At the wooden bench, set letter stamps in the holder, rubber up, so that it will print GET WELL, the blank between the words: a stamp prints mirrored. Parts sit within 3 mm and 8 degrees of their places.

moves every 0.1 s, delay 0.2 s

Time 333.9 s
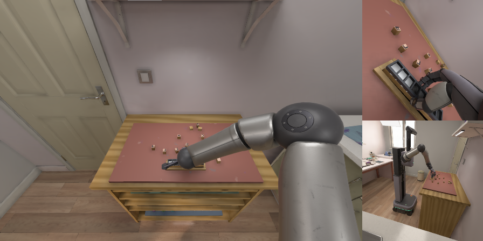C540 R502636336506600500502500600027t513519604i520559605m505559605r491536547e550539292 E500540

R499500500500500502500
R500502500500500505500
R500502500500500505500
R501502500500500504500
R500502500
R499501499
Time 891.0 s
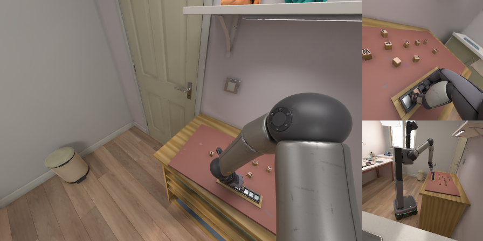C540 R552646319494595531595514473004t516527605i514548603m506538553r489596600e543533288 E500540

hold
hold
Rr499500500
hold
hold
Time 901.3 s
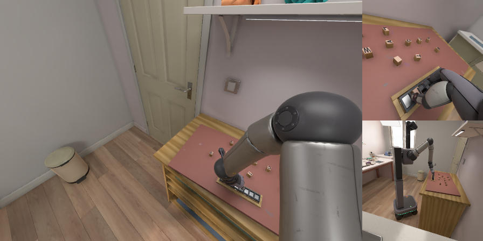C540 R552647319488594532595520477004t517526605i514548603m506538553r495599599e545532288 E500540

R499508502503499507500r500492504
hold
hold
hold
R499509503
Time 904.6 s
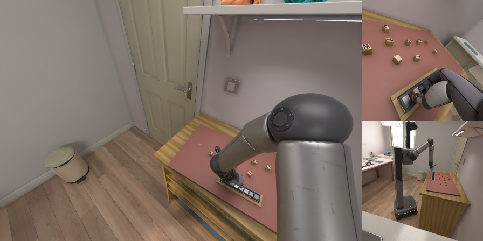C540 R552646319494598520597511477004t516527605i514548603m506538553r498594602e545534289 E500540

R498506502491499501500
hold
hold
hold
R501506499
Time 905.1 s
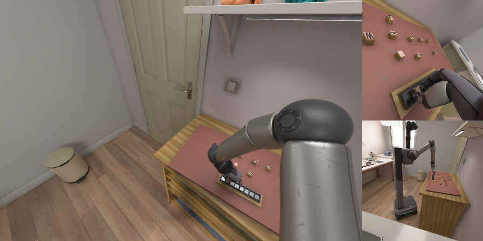C540 R551646319493600502597507477002t515531603i513554605m506538553r498591604e550537290 E500540

hold
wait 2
Rr498501500
Rr491508497
hold
Rr493507496
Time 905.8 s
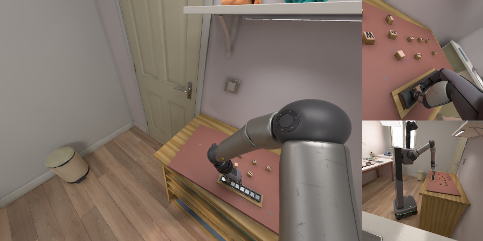C540 R551646319493600502597507477001t515533603i513555605m506538553r497591604e549537291 E500540

hold
Rr499499499
Rr500495501
hold
hold
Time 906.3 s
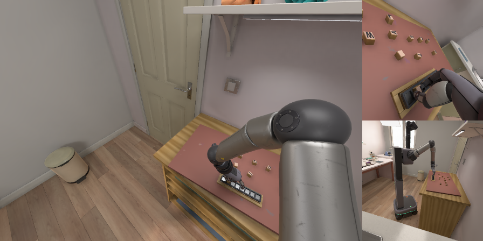C540 R551646319493600502597507477001t515533603i512555605m506538553r489597600e549537291 E500540

hold
hold
hold
hold
hold
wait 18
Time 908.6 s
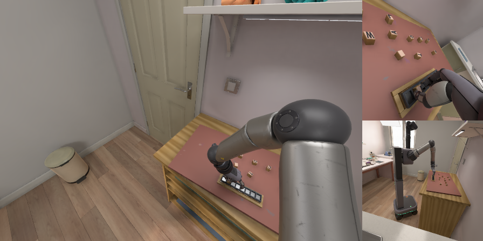C540 R551646319494600502597507477000t515534602i512556605m506538553r489593602e549537291 E500540

hold
hold
hold
hold
hold
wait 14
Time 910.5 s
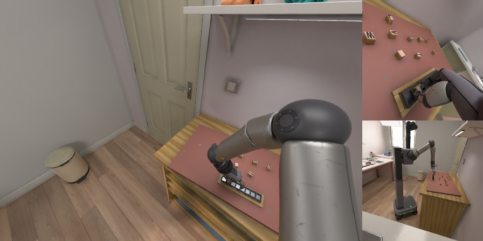C540 R551646319494600502597507477000t515534602i512556605m506538553r489593602e549537291 E500540

hold
hold
hold
hold
hold
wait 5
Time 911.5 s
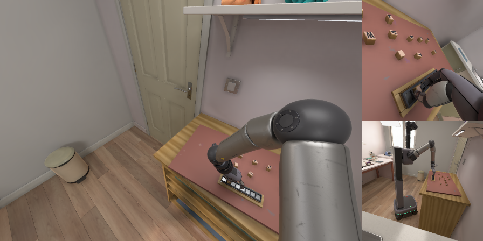C540 R551646319494600502597507477000t515534602i512556605m506538553r489593602e549537291 E500540

hold
hold
Rr501496501
hold
hold
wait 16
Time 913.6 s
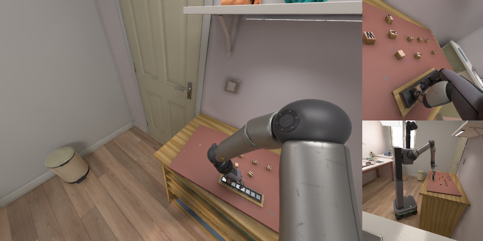C540 R552646319494600502597506477000t515535602i512557605m506538553r490590603e549537291 E500540

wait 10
R499507500501496501500
R499507500503494501500
R499507500505494501500
R499508500507495502500
R500508500507497504500
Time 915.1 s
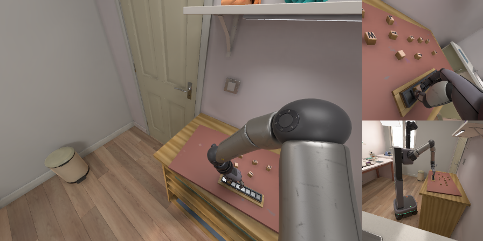C540 R551646319494600503598506479000t515535602i512557605m506538553r490590603e549536291 E500540

R500508500506498505500
hold
Rr499498500
Ri505474491
Ri503482495r499495501
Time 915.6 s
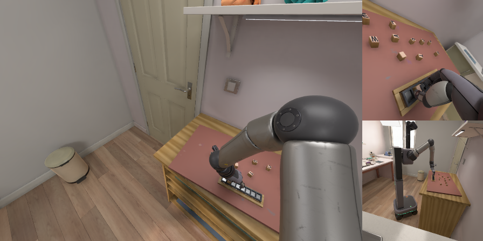C540 R552646319492599511598510484000t516535602i512557605m506538553r490591602e548534289 E500540

Rr500495501
hold
Rr501493502
hold
hold
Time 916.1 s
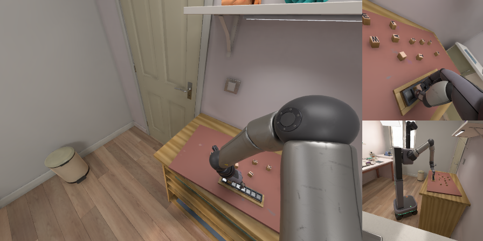C540 R551646319492599511598510484000t516537602i512559605m506538553r489592601e548534289 E500540

R500508501501500505500
R501508500502500506500
R501508500503499506500
hold
R500509501r500496502
R500509501501500504500r500492503
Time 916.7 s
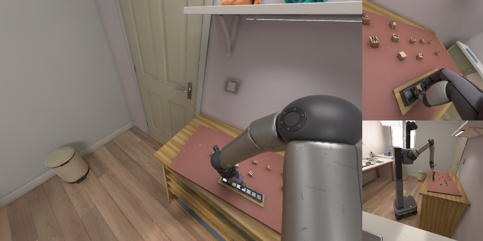C540 R552646319490599512598512484000t516537602i512560605m506538553r489593601e549534288 E500540

Rr500488504
Rr500485504
Rr500483504
Ri502484497r500481504
hold
Re500502502
R499509501502500506500
R499509501503500507500
hold
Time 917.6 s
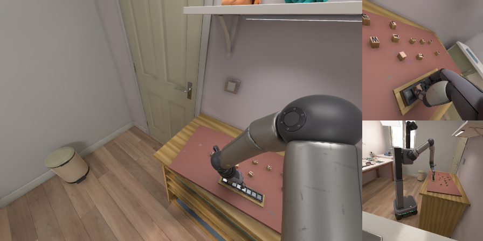C540 R552646319490599512598512484000t516537602i512560605m506538553r489593601e548534288 E500540

hold
Rr500486504
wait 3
Ri502487498
hold
R500509501502500506500
R501509501503500507500
hold
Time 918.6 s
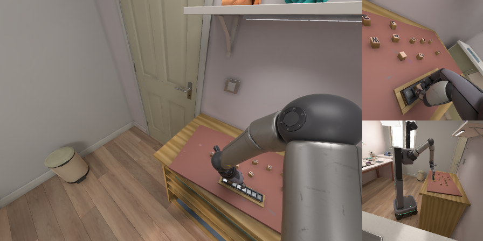C540 R552646319489599513598513484000t515539601i512562605m506538553r489595600e548533288 E500540

R501510501503499507500
hold
hold
R500510502
hold
